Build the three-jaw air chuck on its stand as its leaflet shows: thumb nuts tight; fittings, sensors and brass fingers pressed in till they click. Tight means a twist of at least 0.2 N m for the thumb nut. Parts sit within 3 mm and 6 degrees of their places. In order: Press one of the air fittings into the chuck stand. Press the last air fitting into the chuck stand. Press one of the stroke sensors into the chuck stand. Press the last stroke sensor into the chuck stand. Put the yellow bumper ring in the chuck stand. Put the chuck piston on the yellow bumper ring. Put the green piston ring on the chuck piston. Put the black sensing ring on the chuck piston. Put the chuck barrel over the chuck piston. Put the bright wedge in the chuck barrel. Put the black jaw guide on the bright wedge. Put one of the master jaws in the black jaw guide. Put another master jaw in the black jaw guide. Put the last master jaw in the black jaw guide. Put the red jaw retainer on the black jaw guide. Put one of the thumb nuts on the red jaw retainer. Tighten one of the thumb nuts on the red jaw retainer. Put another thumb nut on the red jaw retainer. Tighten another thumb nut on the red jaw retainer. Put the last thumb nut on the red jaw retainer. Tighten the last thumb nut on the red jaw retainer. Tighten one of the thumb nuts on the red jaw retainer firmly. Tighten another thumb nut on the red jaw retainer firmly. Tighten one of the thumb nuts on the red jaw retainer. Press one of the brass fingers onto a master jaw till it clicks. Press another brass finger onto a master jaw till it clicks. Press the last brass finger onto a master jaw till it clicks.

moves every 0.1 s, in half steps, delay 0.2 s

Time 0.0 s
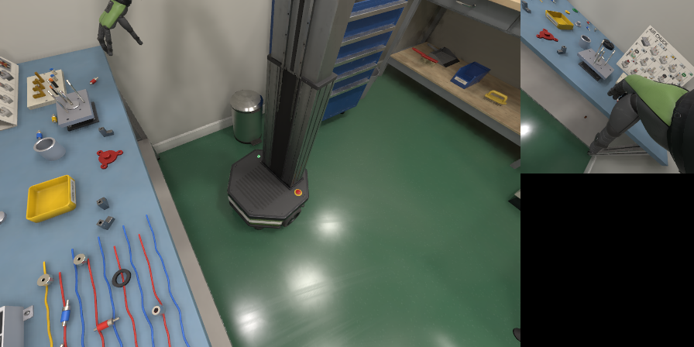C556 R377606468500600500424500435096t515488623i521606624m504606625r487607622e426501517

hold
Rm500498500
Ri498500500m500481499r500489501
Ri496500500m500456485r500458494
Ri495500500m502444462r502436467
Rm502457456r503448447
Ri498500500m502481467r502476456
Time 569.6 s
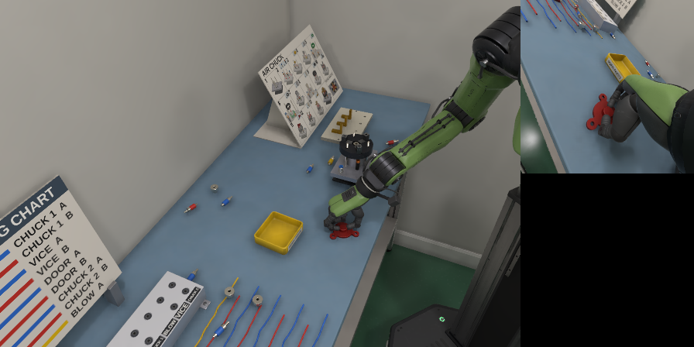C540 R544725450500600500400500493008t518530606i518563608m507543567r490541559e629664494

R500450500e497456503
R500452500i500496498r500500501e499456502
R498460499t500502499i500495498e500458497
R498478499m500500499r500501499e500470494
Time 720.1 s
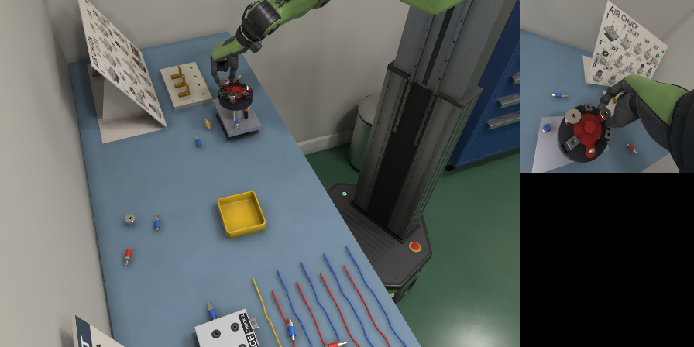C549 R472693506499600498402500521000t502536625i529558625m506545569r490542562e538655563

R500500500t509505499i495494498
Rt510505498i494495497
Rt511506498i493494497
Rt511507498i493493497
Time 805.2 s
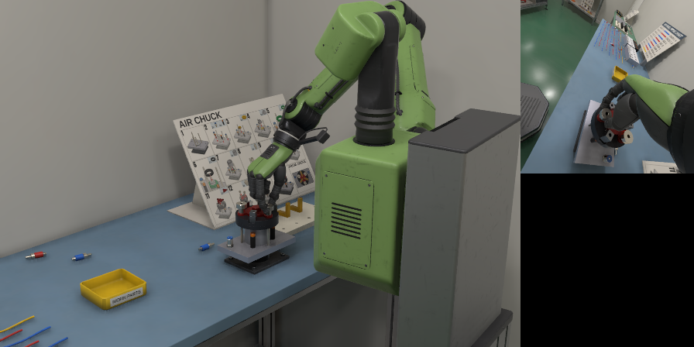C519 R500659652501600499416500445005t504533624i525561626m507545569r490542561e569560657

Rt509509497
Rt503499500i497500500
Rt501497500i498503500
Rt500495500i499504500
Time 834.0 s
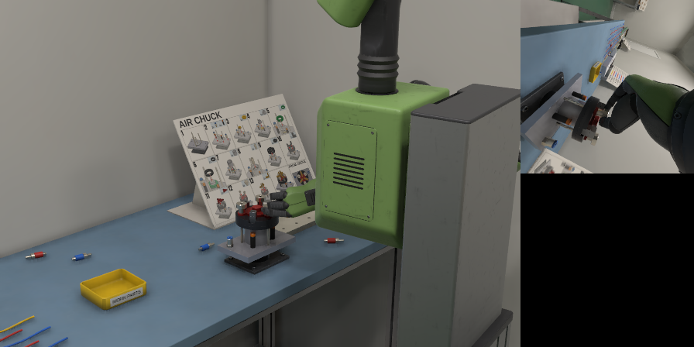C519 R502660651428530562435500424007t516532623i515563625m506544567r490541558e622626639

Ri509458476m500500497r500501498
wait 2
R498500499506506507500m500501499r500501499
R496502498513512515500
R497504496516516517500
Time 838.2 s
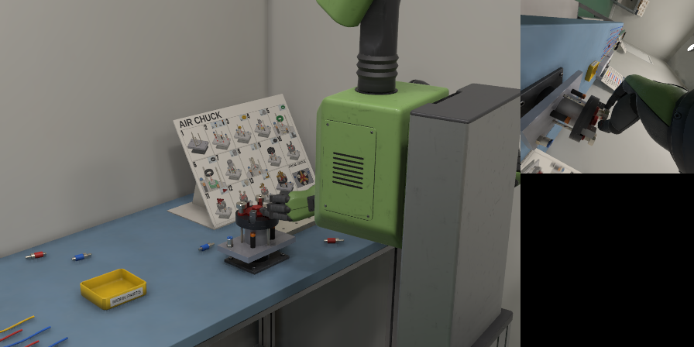C519 R501660651423519561438500422012t515527624i516565626m506544574r490540566e623630635

Rt501516495i502483494m500500499r500500499
Rt503532486i506468485m500500497r500500497
Rt505543477i509458475
Ri509459476m500500497r500500497
Ri509459476m500500497r500500497
Rm500500497
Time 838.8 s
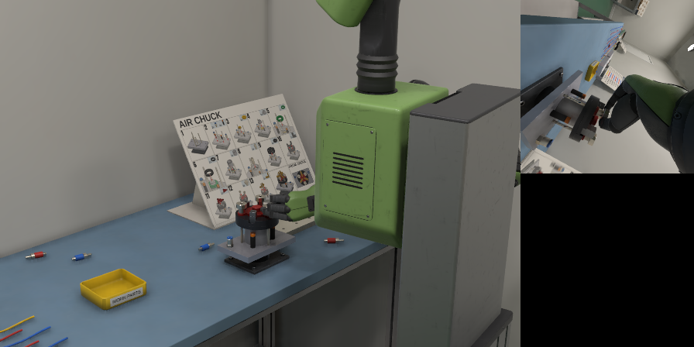C519 R501660651423519561438500422008t515530624i515563625m507544572r490541564e623630635

Rm500500497r500500497
hold
Rm500500497r500501497
hold
hold
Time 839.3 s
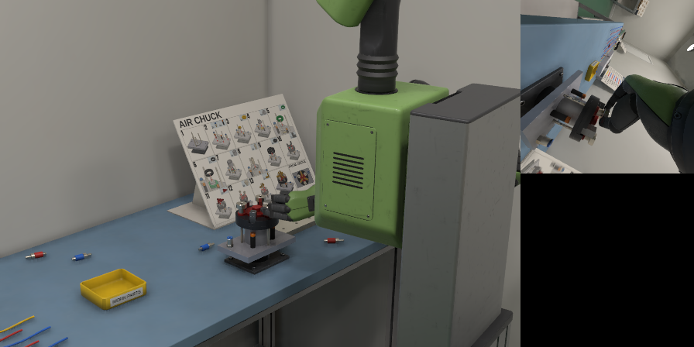C519 R501660651423519561438500422007t515531624i515563625m507544567r490541559e623630635

R499502497503510504500m500500497r500501498
R500504496506520507500
R498504495507524508500
R497504496509524509500
R499504497508524506500m500501499r500501500
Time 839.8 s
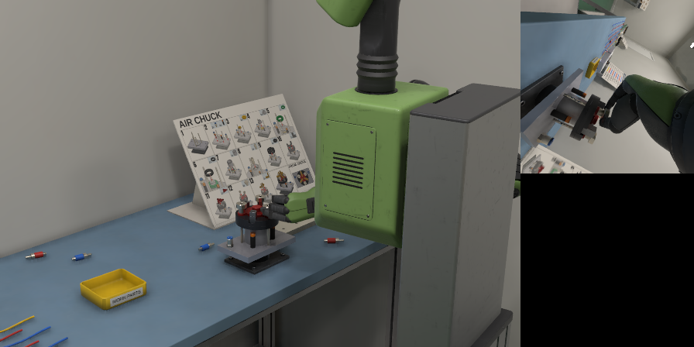C519 R501660651428515568431500427008t515531624i515563625m507544563r490542556e623640625

R497502496506524505500
R497502496504526502500
R497502496500526500500t504532486i506466484
R496500498497524496500t501511497i502488497
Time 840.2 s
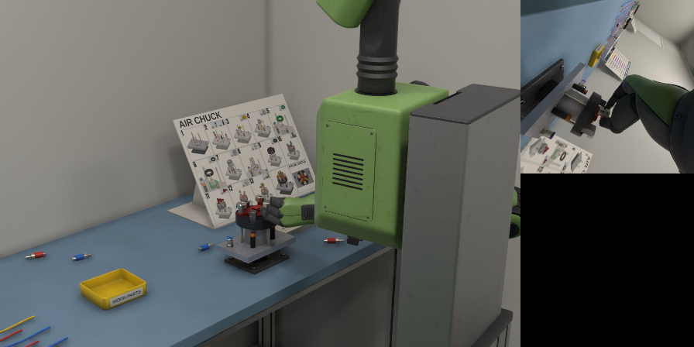C519 R501660651438508578421500438008t515531624i515563625m507545562r490543556e620650611

R496500498494522495500t500499500i500501500
R498500499491518496500t500499500i499502500
R497500501491514496500t500498500i500503500e471520464
R497500501493508497500t500497500i500503500
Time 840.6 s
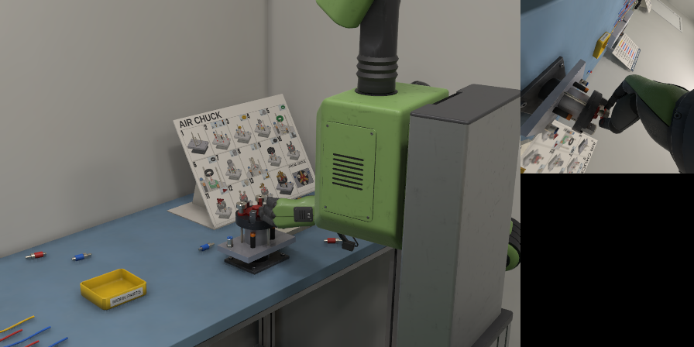C519 R501660650453510588412500452010t515529624i515564625m507545562r490543556e613659596

R497500501495506497500t500492500i500507500m500499505r500498504
Rt501494500i500506500m500498507r500497506
Ri500502500m500498508r500497507
Rt501500500i500501500m499500506r500499506
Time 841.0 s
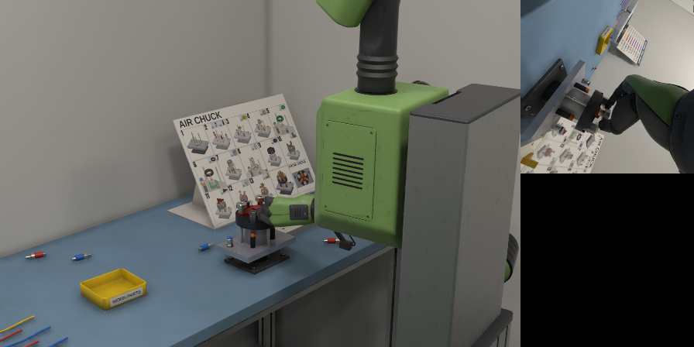C519 R501660651460516590409500459016t514526624i515569625m507545563r490543557e608662590

Rt500501500m499501505
Ri500501500m500500502
R502498501505492503500m500500502r500500501
R504498502513482506500
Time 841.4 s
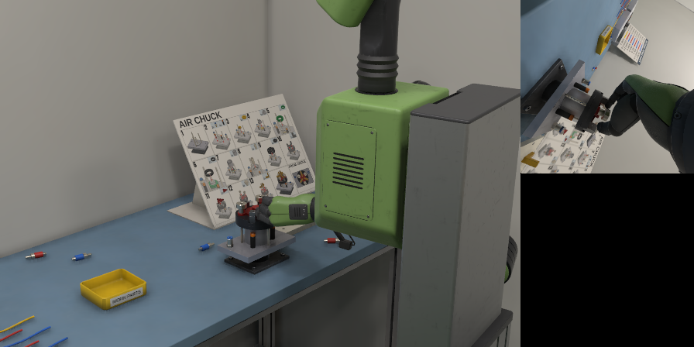C519 R501660651460516590409500460019t515523624i515571625m506543572r490540565e608663590

R505500503512476508500
R505502503506474505500i500499500
R504500502502472501500
R503500504497472496500
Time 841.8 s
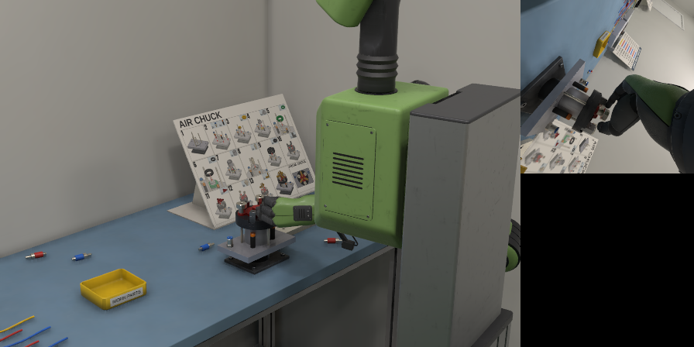C519 R501660651450509586413500450020t515523624i515572625m506543574r490540566e615657598

R503498504494474495500
R503498504493474492500
R501498503494474493500
R501498503495476496500
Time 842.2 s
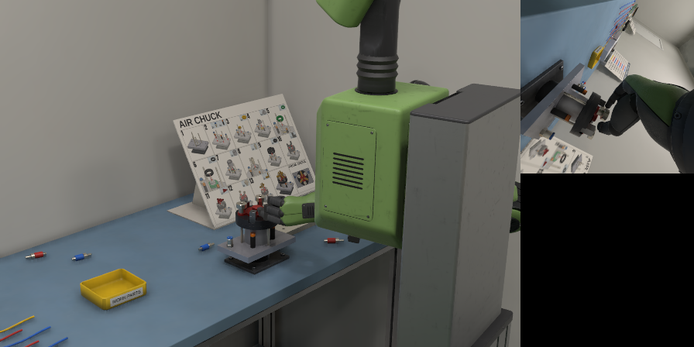C519 R501660651434511574425500434019t515523624i515571625m506543574r490540566e622645618

R502500501499484497500
hold
R500500500500500500500
Rt500504500i500497500
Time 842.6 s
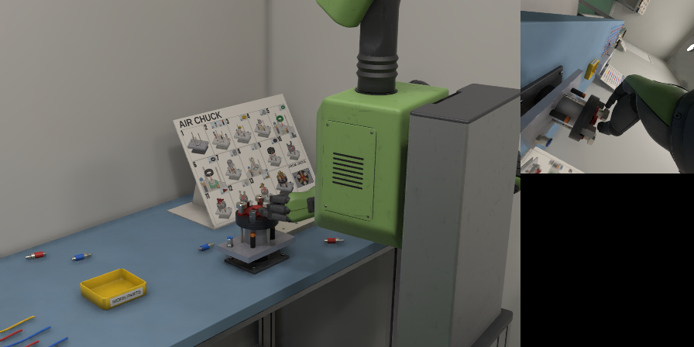C519 R501660651423516562438500422019t515523624i515571625m506543574r490540566e623632633

Rt500505500i500496500
R500500500
Rt500504500i500496500
Rt500504500i500496500
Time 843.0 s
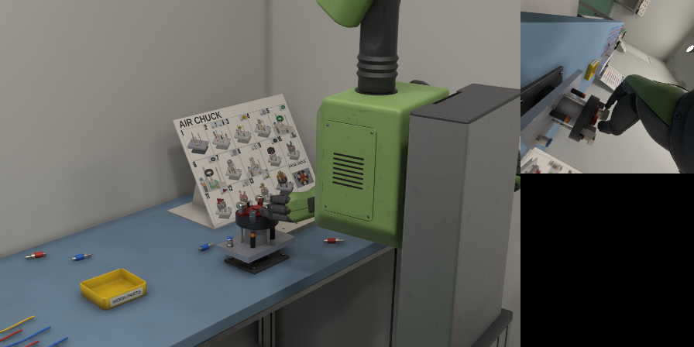C519 R501660651423516562437500422015t515526624i516569625m506543574r490540566e623632633

Rt500501500i500496500
Rt500499500i500495500
Rt501509498i501492498
Rt503527490i504476490m500500498r500500498
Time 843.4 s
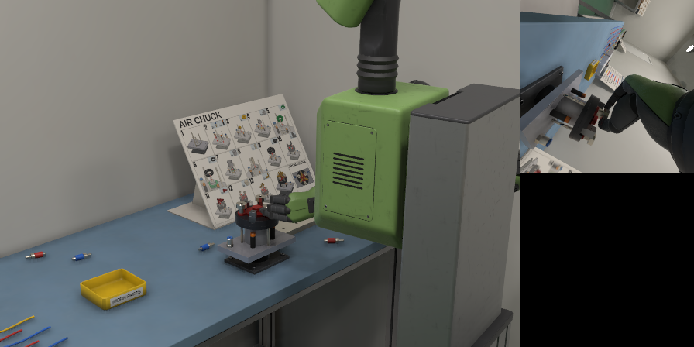C519 R501660651423516562437500422012t515527625i516565626m506543574r490540566e623632633

Rt505541480i507463480m500500497r500500497
Rt505544477i507461477m500500497
Ri507460477m500500497r500500497
Rm500500497r500500497
Rm500500497
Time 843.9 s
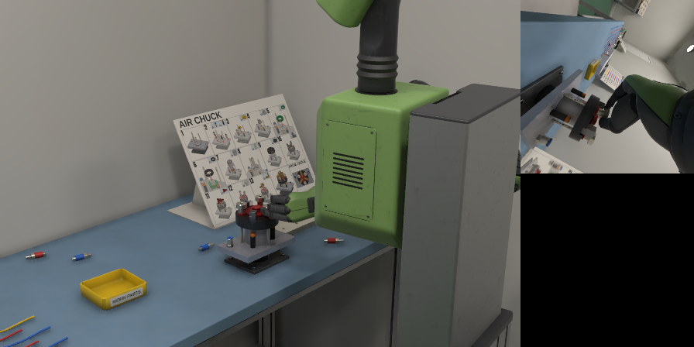C519 R501660651423516562437500422007t515531624i516563625m506543570r490540563e623632633

Rm500500497r500501497
hold
Rm500500497r500501497
hold
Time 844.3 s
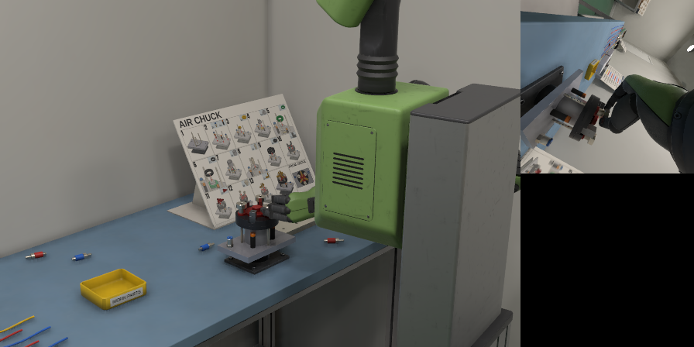C519 R501660651423516562437500422007t515531624i516563625m506543567r490541559e623632633

hold
R499500497502508501500m500501498r500501499
R497500496503518504500
R497500496504524506500
R497500496506522507500
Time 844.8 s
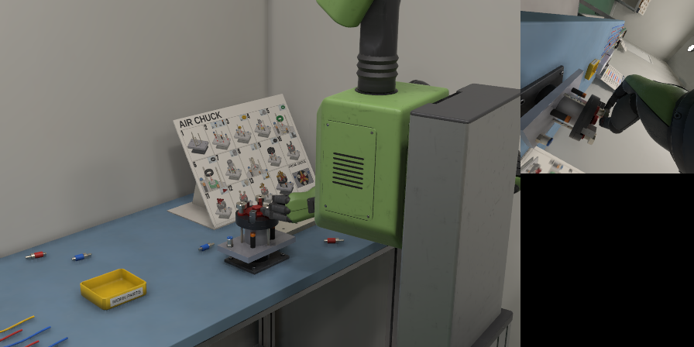C519 R501660651425516564435500424007t515531624i516564625m506544564r490542557e623634631

R497500496506522505500
R497500496506524505500
R497500496505526503500
R496500498502526501500t504533486i506468485r500501499
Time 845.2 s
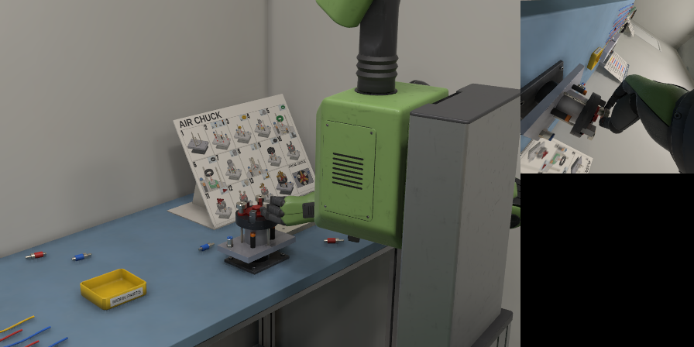C519 R501660651436510576424500435008t515531624i516563625m506544563r490542556e621646616

R496500498496522498500t501512497i501488497r500501500
R496498498493520497500t500499500i500501500r500499500
R497498501491518496500t500499499i500503500r500499501
R497498501491514496500t500498499i500503500
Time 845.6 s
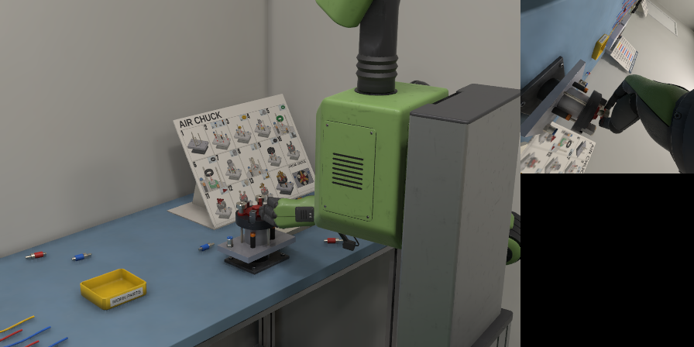C519 R501660650449509586414500449009t515530624i515563625m506544563r490543556e615657599

R498498499493510497500t500497500i500503500
R498498499496506498500t500492500i500506500m500499505r500499504
R500500500498504499500t500494500i500506500m500499507r500499505
Rt500497500i500502500m500499507r500498506e497502496
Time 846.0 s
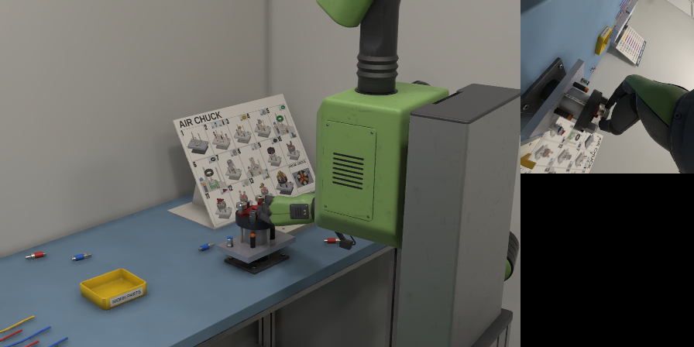C519 R501660651459515590409500458013t515527624i515567625m506544563r490542557e609662591

Rm500500506r500499505e500508504
Rr500499504e501518512
Rr500500503
Rm500500502
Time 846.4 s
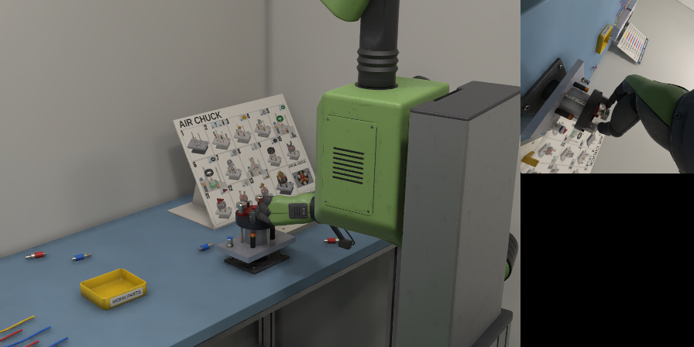C519 R501660651461516590408500460020t515522624i515571625m506543572r490540564e608661589

R500498500
R500492500e503492504
R500480500e501478503
R500464500e502464501
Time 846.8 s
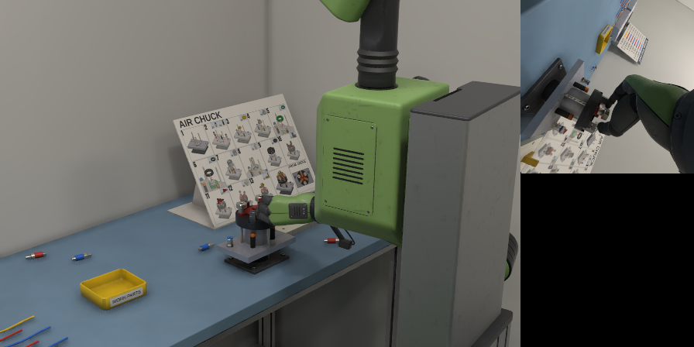C519 R501660651460516590408500460020t515522624i515571625m506543574r490540566e608661589

R500452500e501456503
R500444500e501454507
R500446500e501454507
R502452501e501456503
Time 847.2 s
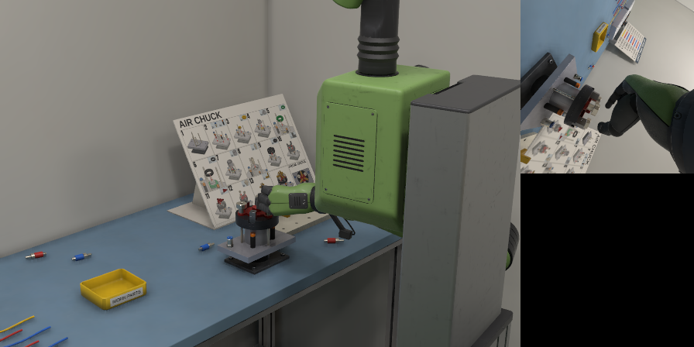C519 R501653651460516590408500460020t515522624i515571625m506543574r490540566e608654590

R502458501e500456500
R501456498e500456500
R501456498e500458500
R500458500e500458500
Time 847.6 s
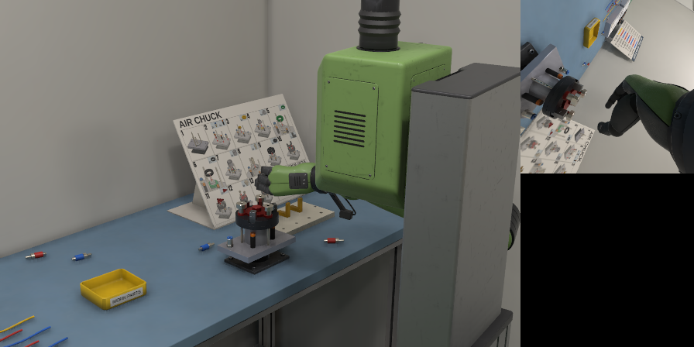C519 R501642651460517590409500460020t515522624i515571625m506543574r490540566e608644590

R502458501e501456503
R502460501e500456500
R500468500e501456494
R500482500e499472493
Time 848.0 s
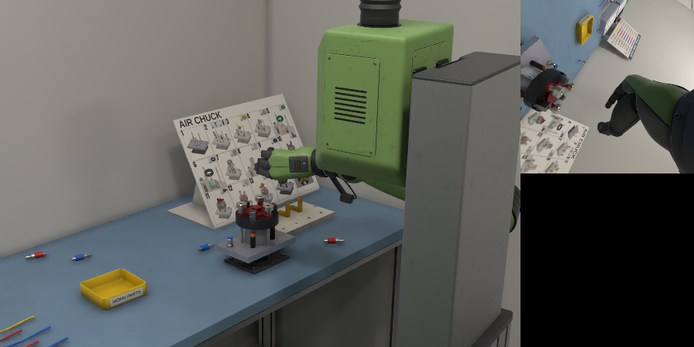C519 R501632651460517590409500460020t515522624i515571625m506543574r490540566e608633590

hold
hold
hold
hold
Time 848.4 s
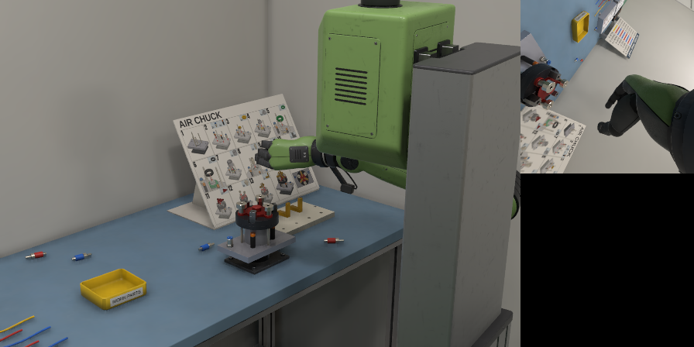C519 R501629651460516590408500460020t515522624i515571625m506543574r490540566e608629589

hold
B500500504
B500500518
B500500536
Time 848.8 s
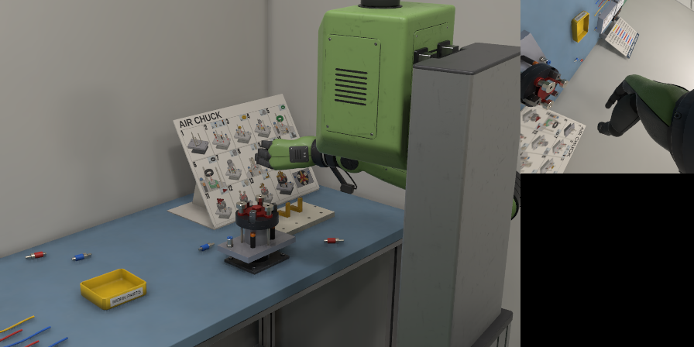C519 R501629651460516590409500460020t515522624i515571625m506543574r490540566e608629589

B500500552
B500500560
B500500562
B500500554
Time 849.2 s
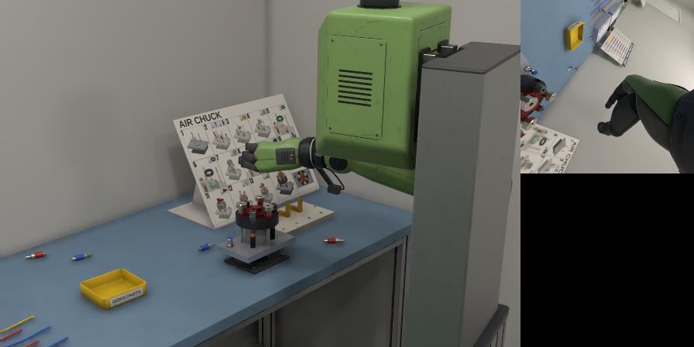C519 R487629643448516584415500448020t515522624i515571625m506543574r490540566e601629596

B500500540
B500500522
hold
hold
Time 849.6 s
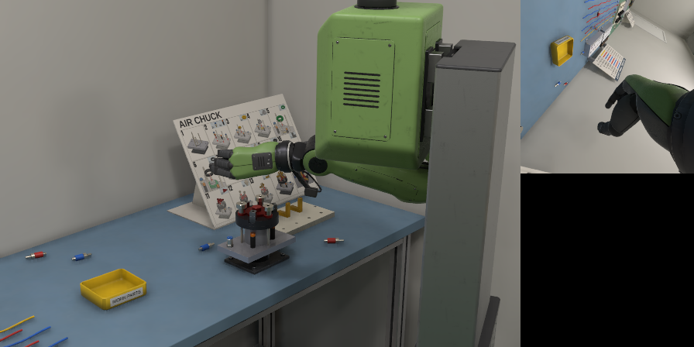C519 R475629634439516577422500438020t515522624i515571625m506543574r490540566e595629601

R502502501 B500500500
R504516506497496496500
R508532515494492495500
R514548527488488492500
